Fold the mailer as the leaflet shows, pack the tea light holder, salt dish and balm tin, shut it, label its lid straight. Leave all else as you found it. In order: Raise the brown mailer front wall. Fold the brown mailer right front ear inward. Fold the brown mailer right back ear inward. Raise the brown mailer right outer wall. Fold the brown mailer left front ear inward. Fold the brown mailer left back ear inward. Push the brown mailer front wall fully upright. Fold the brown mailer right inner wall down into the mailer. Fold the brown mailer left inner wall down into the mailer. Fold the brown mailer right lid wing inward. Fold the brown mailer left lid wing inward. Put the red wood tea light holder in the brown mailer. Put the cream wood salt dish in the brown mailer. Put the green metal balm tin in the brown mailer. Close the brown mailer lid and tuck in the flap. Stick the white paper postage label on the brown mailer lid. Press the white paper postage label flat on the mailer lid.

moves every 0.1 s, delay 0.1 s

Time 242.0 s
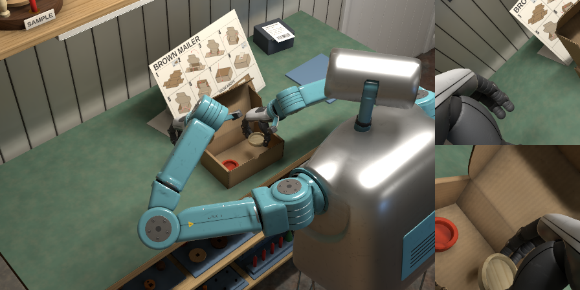C544 R533833607500600500423500563051t516510625i522576625m504577626e615795630 L484778541500600499566499425050t515485625i521421626m504421625e471769468

R502526504
R501523503
R501518502e504505499
R501514501e503503499
R500507500e502502499
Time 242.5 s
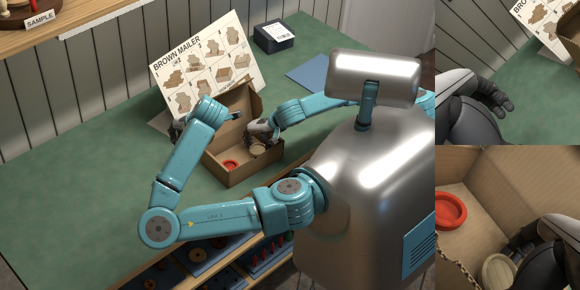C544 R533845609500600500423500563051t516510625i522576625m504577626e618799628 L484778541500600499566499425050t515485625i521421626m504421625e471769468

Re501501500
hold
R500500500
Rt501513499i499492499m500494499
Rt500504500i500497500m500498500
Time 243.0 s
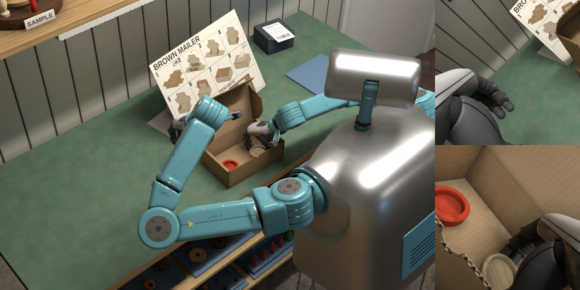C544 R534847609500600500423500563051t516510625i521576626m504577626e618800628 L484778541500600499566499425050t515485625i521421626m504421625e471769468

Rt500499500i500501500m500501500
Rt500499500i500501500m500501500
Rt500499500i500502500m500502500
Rt500498500i500502500m500503500
Rt500495500i500507500m500507500
Ri500508500m500508500
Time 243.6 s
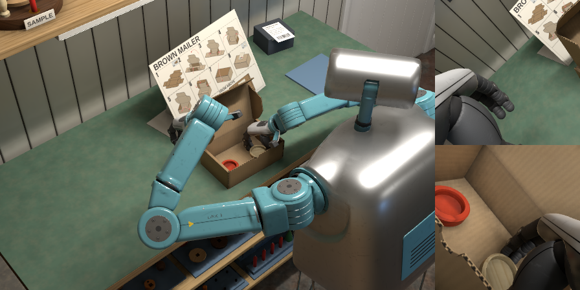C544 R534847609500600500423500563057t516507625i522579626m504580626e618800628 L484778541500600499566499425050t515485625i521421626m504421625e471769468

Rt500499500
Rt499502500
hold
hold
R500499500t500501500
R499491499
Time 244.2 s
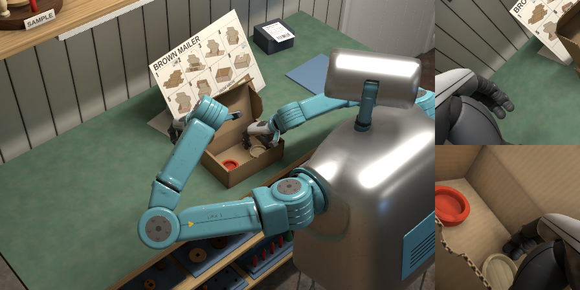C544 R534847609500600500423500563066t515506625i522586626m504587626e618800628 L484778541500600499566499425050t515485625i521421626m504421625e471769468

R499482498
R499474497t500501500
R498469495
R497465492
R499465488e486484503
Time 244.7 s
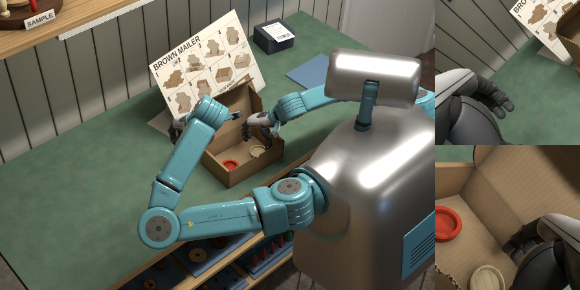C544 R533833607500600500423500563065t515507625i522586626m504587626e614795630 L484778541500600499566499425050t515485625i521421626m504421625e471769468

R508472479e490488502
R517481473500501500500e494495500
R514490481
R506497493
hold
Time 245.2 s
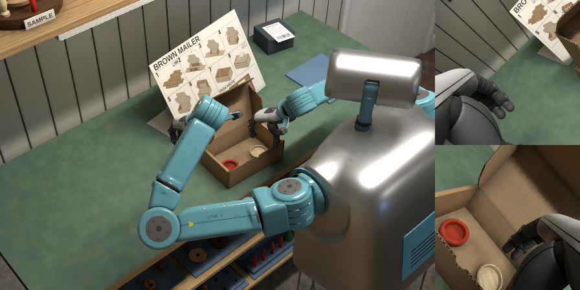C544 R538824598499600500423499564065t515507625i522586626m504587626e611792630 L484778541500600499566499425050t515485625i521421626m504421625e471769468

hold
R518499511500496500500t500497500i500504500m500503500
R537498522500492500500t500492500i500508500m500508500
R546498528500490500500
R545498527499490499500
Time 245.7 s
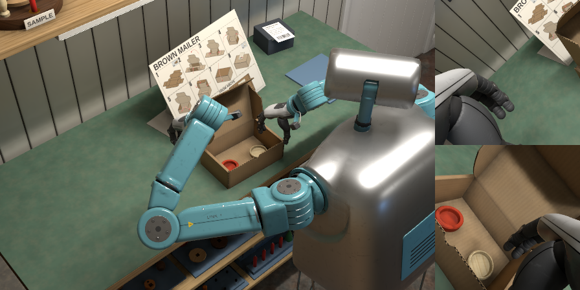C544 R550823606499600500417499556078t515501625i522593626m504593626e629790634 L484778541500600499566499425050t515485625i521421626m504421625e471769468

R543498527499490499500e571481502
R543499529500491500500e571478495
R540499533500496500500
R536500537500502500500
R531500541500507500500
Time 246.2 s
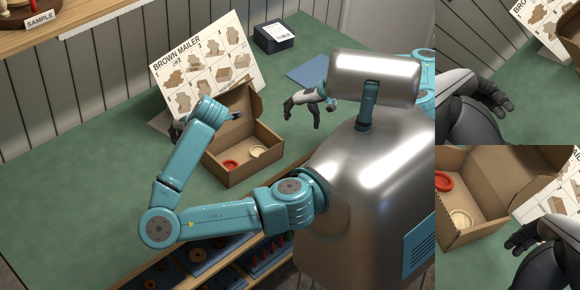C544 R571822623500600500412500548081t515499625i522594626m504595626e663780632 L484778541500600499566499425050t515485625i521421626m504421625e471769468

R530500543500509499500
R529500544500510499500
R529501544500510500500
R529501544500510500500
R529501544500509500500
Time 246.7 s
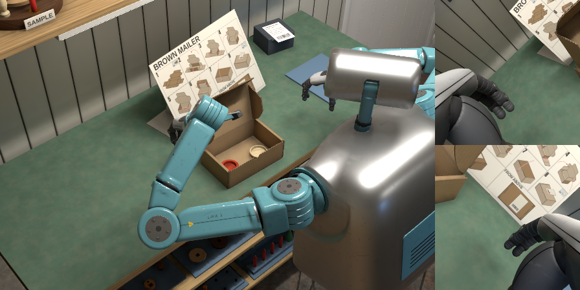C544 R586823646500600500422500562081t515499625i522594626m504595626e678773625 L484778541500600499566499425050t515485625i521421626m504421625e471769468

R528500544500509500500
R528501544500510500500
R528501544501510500500
R529501544501509500500
R528500543500509500500
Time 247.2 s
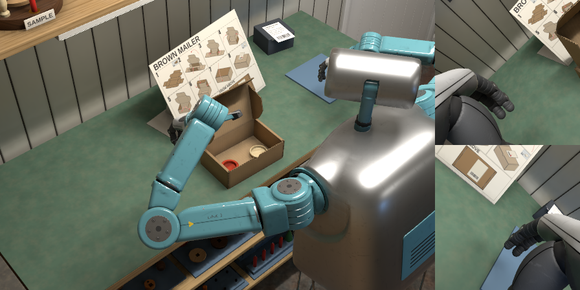C544 R601823670500600500433500575081t515499625i522594626m504595626e683769622 L484778541500600499566499425050t515485625i521421626m504421625e471769468

R527501541500510500500
R525502537501511500500
R523502534501513499500
R520503531500516499500
R517504528500518500500
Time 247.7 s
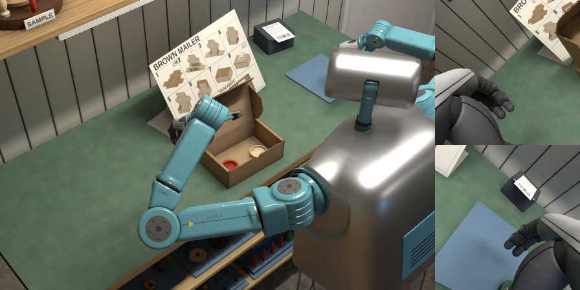C544 R613824690500600499452501588081t515499625i522594626m504595626e682771623 L484778541500600499566499425050t515485625i521421626m504421625e471769468

R516504525501519500500
R515504522501519500500e492502506
R515504521501519500500
R514506520501518499500
R510519515500513499500
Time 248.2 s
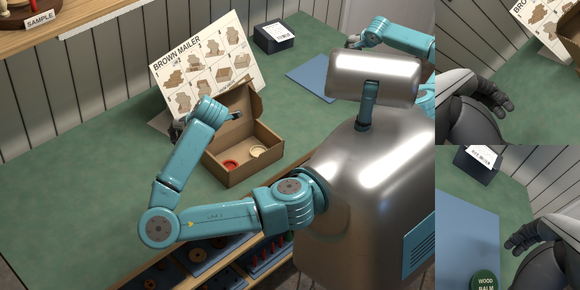C544 R621827702500600500484500599081t515499625i522594626m504595626e677773626 L484778541500600499566499425050t515485625i521421626m504421625e471769468

R505530509500507500500
R503523504
R501508501501501500500
hold
hold
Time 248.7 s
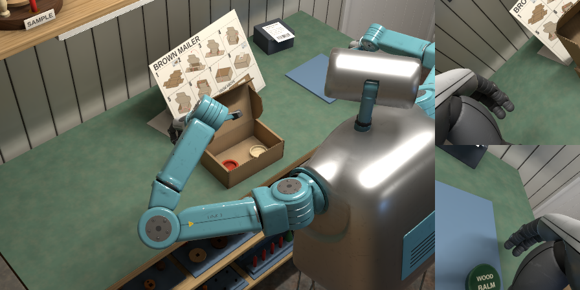C544 R623835704500600500491500600081t515499625i522594626m504595626e675776627 L484778541500600499566499425050t515485625i521421626m504421625e471769468

R500510501t500502500i500499500m500498500
R501521501t500504500i500496500m500496500
R500525501
R500523500t500504500i500496500m500496500
R500514500t500504500i500496500m500495500
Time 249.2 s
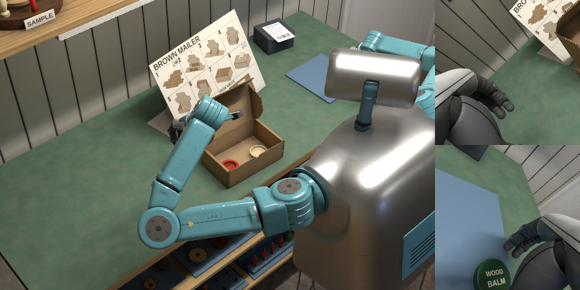C544 R623844705500600500491500600072t515503625i522590626m504591626e673779627 L484778541500600499566499425050t515485625i521421626m504421625e471769468

R500505500
Rt500504500i500496500m500495500
Rt500504500i500496500m500495500
Ri500496500m500495500
Rt500504500i500496500m500494500
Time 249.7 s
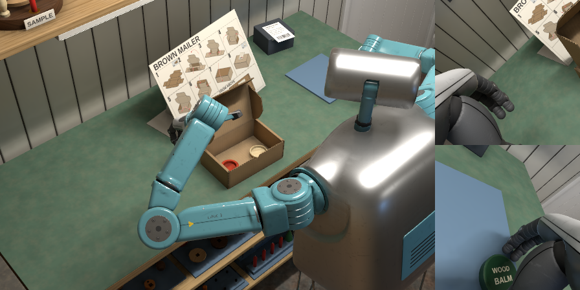C544 R623845705500600500491500600060t515508625i521584626m504583626e673779628 L484778541500600499566499425050t515485625i521421626m504421625e471769468

Ri500496500m500494500
Rt500504500i500495500m500494500
Rt500504500i500495500m500494500
Rt500504500i500495500m500494500
Rt500499500i500494500m500499499
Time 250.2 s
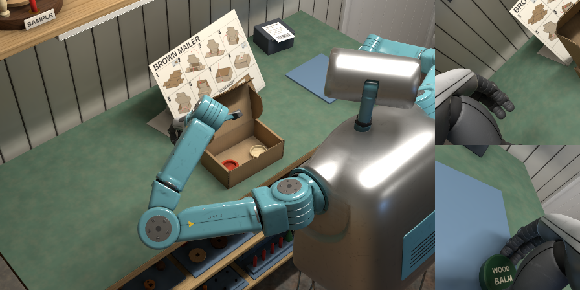C544 R623845705500600500491500600049t515512625i521577626m504575626e673779628 L484778541500600499566499425050t515485625i521421626m504421625e471769468

Ri500494500
Rt500501500i500499500m500498499
Rt500509499i499497499m500496499
R500498500t501516498i499493498m500494499
R500484500t501519498i499490498m500493499
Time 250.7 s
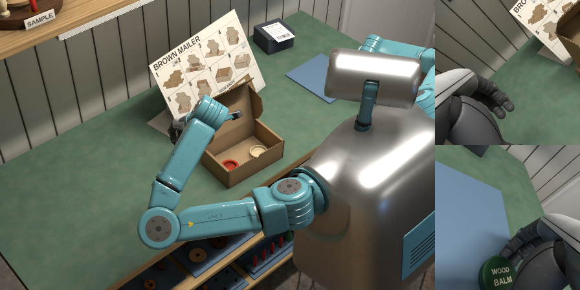C544 R623845705500600500491500600046t515513624i521574625m504574625e673779627 L484778541500600499566499425050t515485625i521421626m504421625e471769468

R500469499t501517498
R498463496t501517498i500489498m501492498
R494467491500498499500
R485476479500493499500t500517498
R477485467500488500500
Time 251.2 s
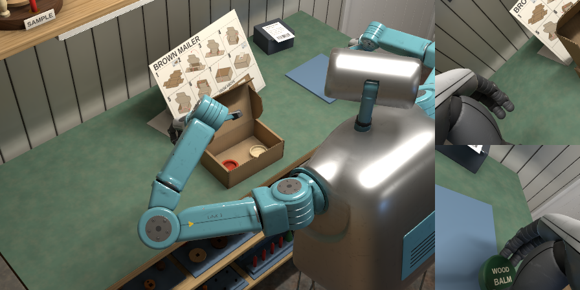C544 R620829700501600500487500599045t516513625i521573625m504573626e677774626 L484778541500600499566499425050t515485625i521421626m504421625e471769468

R473491459499485500500
R471494457499484500500
R470495456499485500500
R470495455499485500500
R470494455499484500500
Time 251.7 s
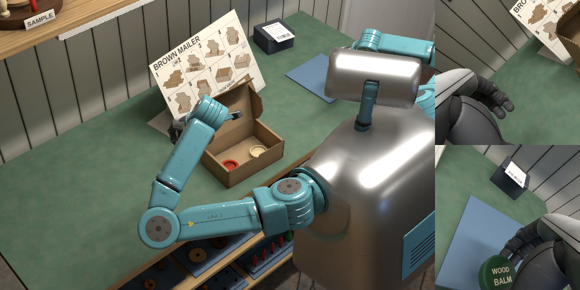C544 R605825677501600500460500592045t515513625i521573625m504573626e681772623 L484778541500600499566499425050t515485625i521421626m504421625e471769468

R470495455500484500500
R470496455500485501500
R470497455499485501500e493500505
R471498455499485500500
R471498455499484500500
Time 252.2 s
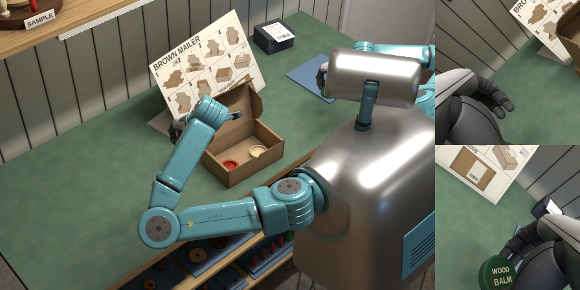C544 R590823653500600501436499577045t515513625i521573625m504573626e679772625 L484778541500600499566499425050t515485625i521421626m504421625e471769468

R471499455499484500500
R471499455499485500500
R471499455500485500500
R470499455500485500500
R469499456499485500500
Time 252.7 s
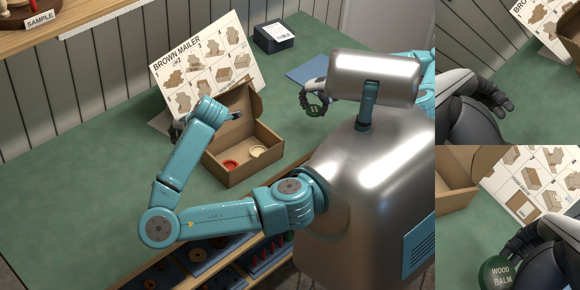C544 R575823628500600501417500556045t515513625i521573625m504573626e667779631 L484778541500600499566499425050t515485625i521421626m504421625e471769468

R467499459499487500500e459513514
R463500463500495500500e447515514
R458500467500503500500e435517511
R455501470499507500500
R454501472500507500500
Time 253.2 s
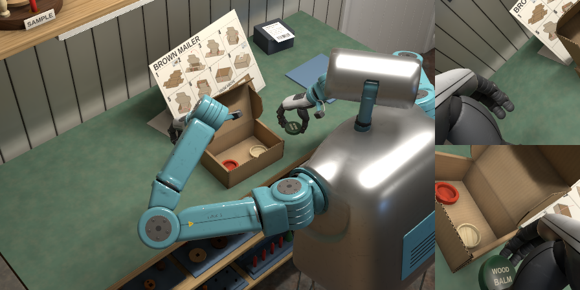C544 R555823609501600500414501551045t515513625i521573625m504573626e637787636 L484778541500600499566499425050t515485625i521421626m504421625e471769469

R454501472500507500500
R454501472500508501500
R455501474500508501500e440504482
R456503479500507500500e448500480
R460508500
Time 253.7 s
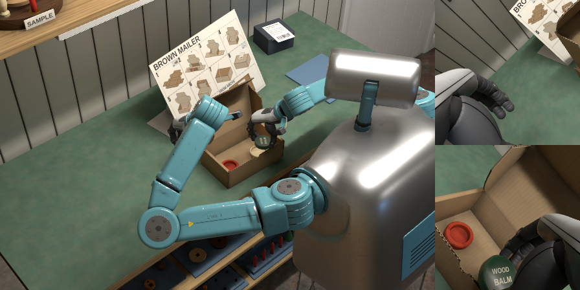C544 R529824594501600500423501563045t515513625i521573625m504573626e604791627 L484778541500600499566499425050t515485625i521421626m504421625e471769469

R468513519
R482510519500500501500
R494504509
hold
R501500501501500501500
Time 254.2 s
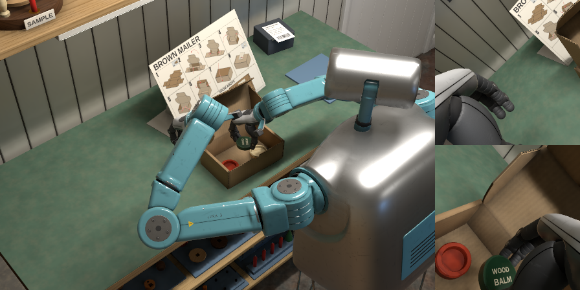C544 R522827600501600500423501564045t515513625i521573625m504573626e601792625 L484778541500600499566499425050t515485625i521421626m504421625e471769468

hold
hold
R498511502
R496523504
R497529504
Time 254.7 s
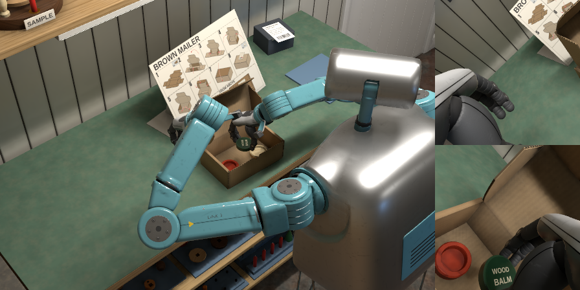C544 R521832601500600500423500564045t515513625i521573625m504573626e602794625 L484778541500600499566499425050t515485625i521421626m504421625e471769468

R498528503
R499525502e504508498
R499522502
R499518502
R500514500499500500500
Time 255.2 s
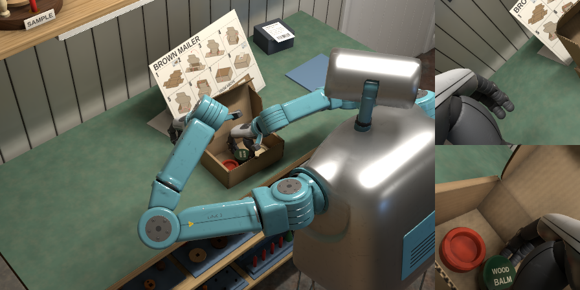C544 R520845602500600501423500564045t515513625i521573625m504573626e603799623 L484778541500600499566499425050t515485625i521421626m504421625e471769468

R500507499
R500502500
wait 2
Rt501509499i500495499m500496499
Rt500501500i500500501m500499500
Rt500499500i500501500m500501500
Rt500499500i500502500m500502500
Rt500498500m500503500
Rt500498500i500503500m500503500
Rt500493500i500510500m500510500
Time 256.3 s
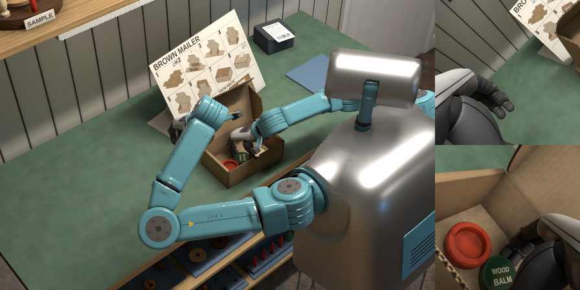C544 R521847602500600500423501564051t516510625i522576626m504576626e604800623 L484778541500600499566499425050t515485625i521421626m504421625e471769468

Rt500496500
Rt499500500
Rt500502500
R500500500t500502500i499500500
hold
R500495500t500501500
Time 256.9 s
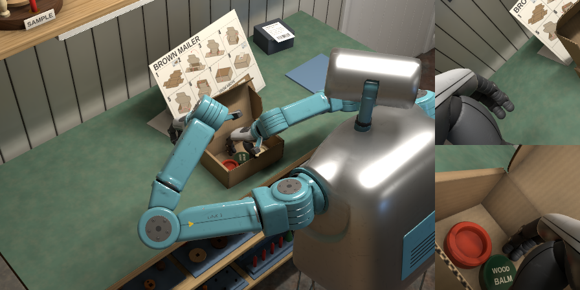C544 R521847602500600500423501564062t515508625i521585626m504585626e604800623 L484778541500600499566499425050t515485625i521421626m504421625e471769468

R501486499
R501477499
R502471498
R504466495501500500500e495484506
R507464490e495483506
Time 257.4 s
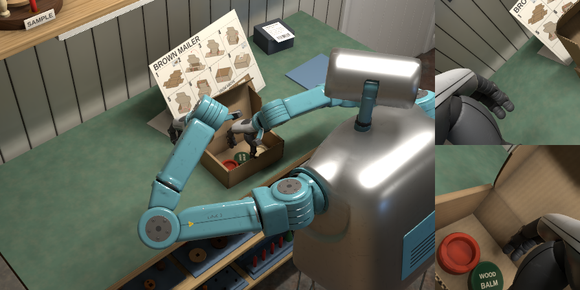C544 R522834601500600500423500564062t515508625i521585626m504585626e602795625 L484778541500600499566499425050t515485625i521421626m504421625e471769468

R513469482
R520478473
R519488475
R510495487
hold
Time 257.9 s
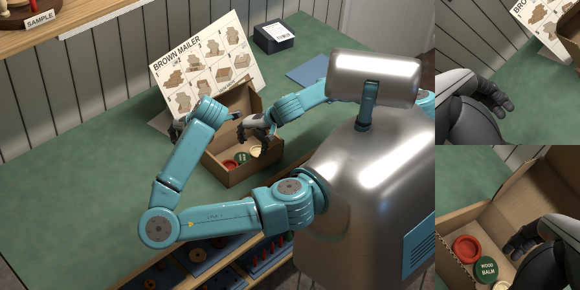C544 R529824591500600501423499564062t515508625i521585626m504585625e600792625 L484778541500600499566499425050t515485625i521421626m504421625e471769468

hold
hold
R490482502499501499500t500501500m500499500 L505515512503504497500t500505500i500495500m500496500e501503492
R480464504498503498500t500509500i500495500m500497500e480470499 L511530524507508493500t500510500i500490500m500490500e503509488
R476456506497504498500t500502500i500499500m500499500e478452501 L512538528508510492500t500515500i500485500m500485500e503517491
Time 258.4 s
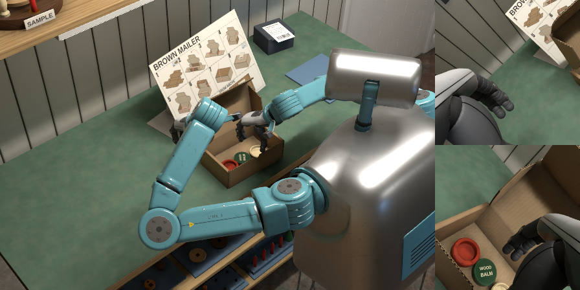C544 R525817592501600499424502565059t515510625i521584626m504584626e596786624 L487784546505600504562500422059t515490625i521416626m504416625e472771466

R477456506497504498500t500509499i500494499m500496499e482443501 L512538528509510492500t500517500i500484500m500483500e504524495
R479456505t500497500i500501500m500500499e486441498 L509537529509510491500t500515499i500486499m500485500
R480454505499502499500e489448494 L504535528509510491500t500510499
R481454504m500502500e490454490 L497534526508508489500i500496499
R482454504e491460488 L491532525507506486500
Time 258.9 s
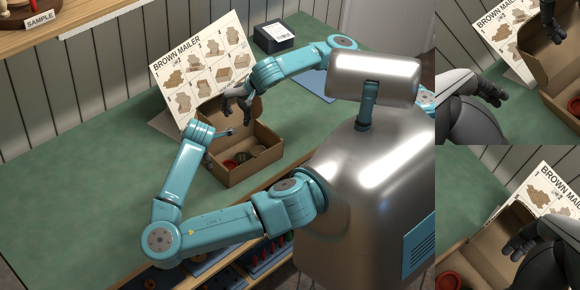C544 R514793594504600496428506569057t515511625i521583626m504583625e588758622 L490803561523596516548503412096t515510624i521397625m504396626e474782465

R482459507m500500501e492470488 L484531523507505484500
R480467512e492479488 L479530522506504483500
R476481522 L477529522506503483500
R473494531 L479529522506504484500
R471503537 L485530522504508489500
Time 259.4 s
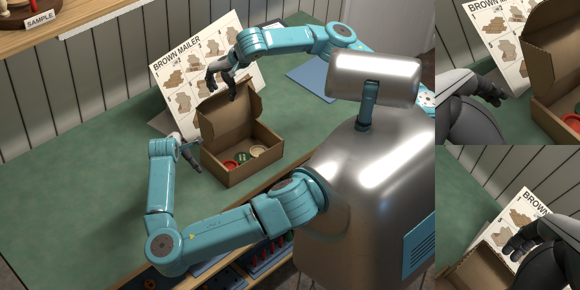C544 R502779603504600495428506569058t515510625i521583626m504583626e583749615 L481818573551583523541500409096t515511623i521396625m504396626e476792469

R472508538 L492530523502512494500
R477514531e492502491 L500529524501515497500
R484518522e496498494 L506528524501516499500
R491512512e499499497 L512526522501513500500
R497505504 L517522520500508501500
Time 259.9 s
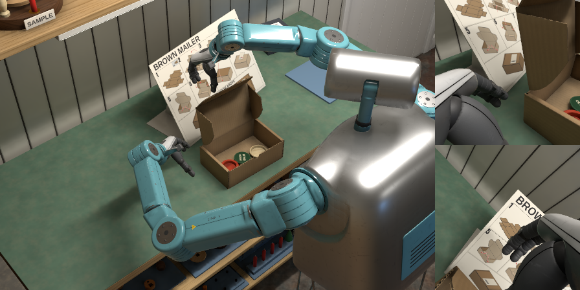C544 R491784616504600495428506569058t515510625i521583626m504583626e579749611 L482833585561578511517500401096t515511623i521396625m504396626e479802489

L522519518500504501500
L524516516
L524513511
L520508507
L512504504
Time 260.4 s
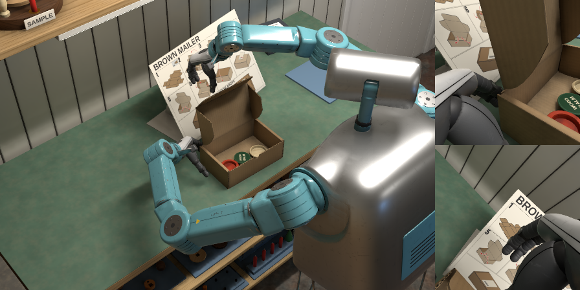C544 R491785616504600496428506569058t515510625i521583626m504583626e579749611 L494841592561579508513500401096t515511623i521396625m504396626e482806495

hold
L501500500
hold
R501501500
R505505495 L501499498
R509510489501500500500 L502499497
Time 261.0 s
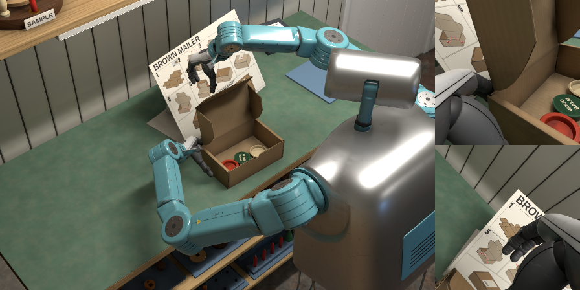C544 R492785616504600496428506569058t515510625i521583626m504583626e580750612 L494841592561579508513500401096t515511623i521396625m504396626e483807494

R513511484 L502500497499500500500
R515510481 L502500497
R516510479e509500509
R516510478
R516510479
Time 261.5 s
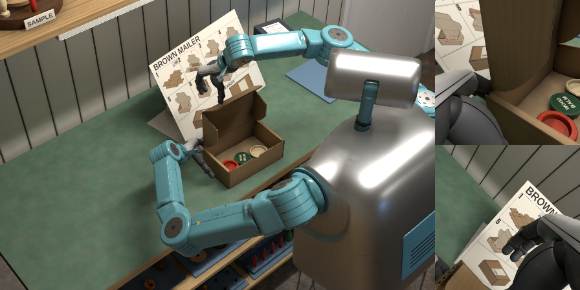C544 R499791607504600497428505569058t515510625i521583626m504583626e585751617 L495841591561579508513499401096t515511623i521395625m504396626e482807493

R515510479
R514514481
R512518483t500500499
R511521486
R509523488
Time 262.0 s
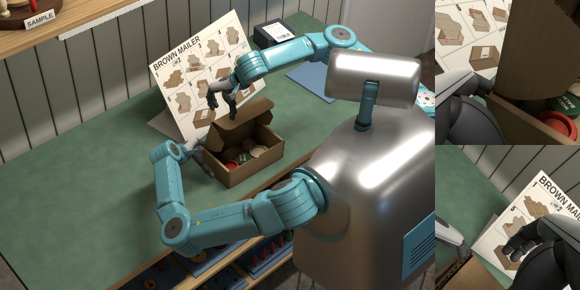C544 R507798597504600497428505569058t515510624i521583626m504583626e587755620 L495841591561579508513499401096t515511623i521395625m504396626e482807493

R508525490
R506527493e501510502
R504528494
R503528496501500501500t500503501
R504528496505500505500
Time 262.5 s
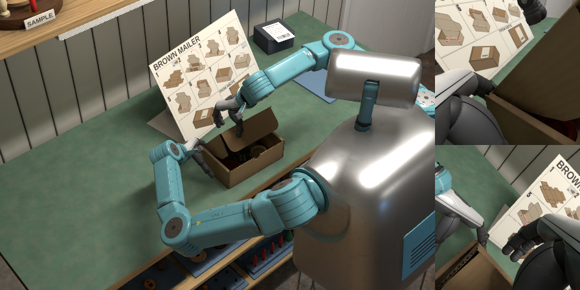C544 R511811592504600497428505569062t515507624i521583626m504583626e587761621 L495841591561579508513500401096t515511623i521395624m504396626e483806493

R505526495510500510500t501506501
R506522494513500513500t501509501 Li500502501
R505518494514500513500t501511501 Li500503501
R505515493513501513500t501512501e493508494
R506512493512500513500t502513500 Li501505502
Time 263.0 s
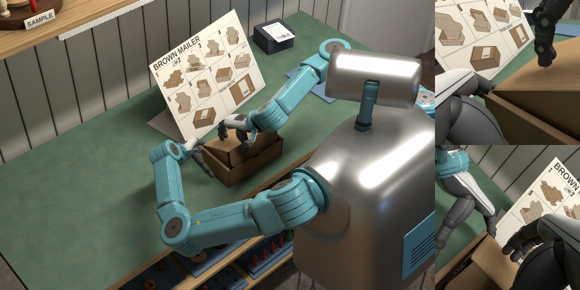C544 R514822589486598514429480567063t514505624i521583626m504583626e585767620 L495840591561579508514499401096t515511623i520393624m504396626e482806493

R503507495508500509500t502513500
R500503499 Li502504501
Rt503510500
Rt504510499
Rt503508499i500501500m500501500 Li502505502
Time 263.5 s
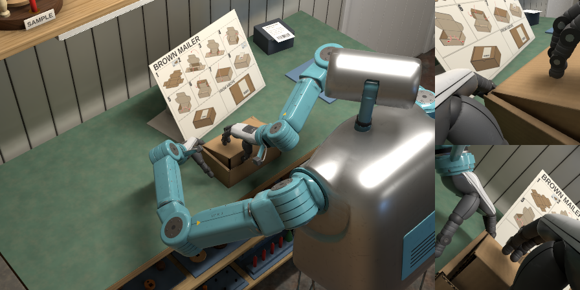C544 R515824587476595522431467565057t514511625i521583626m504583626e584768619 L495841591561579508514499401096t515511623i520394624m504396626e482806493

R499500502500500499500t503501500i500507500m500507500 Li502506502
R500500500497501496500t502492501i500512500m500512500 Li502507502
R501499499494501494500t502488501i500512500m500512500 Li502507502
R502500498494500493500t501489500
R503501498494500494500t500492500
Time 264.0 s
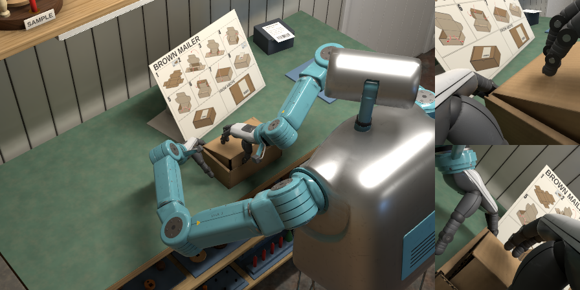C544 R516825587483597517430476567079t517502625i521596626m504596626e585768619 L495841591561579508513499401096t515511623i522399626m504396626e483806493

R503501497493500494500t499496500 Li500501500
R503502496494500494500t498499500 Li500500499
R503503496495500495500 Li499500500
R503505496496500496500e500499500 Li499503501
R503507497496500496500i500499500 Li499498500
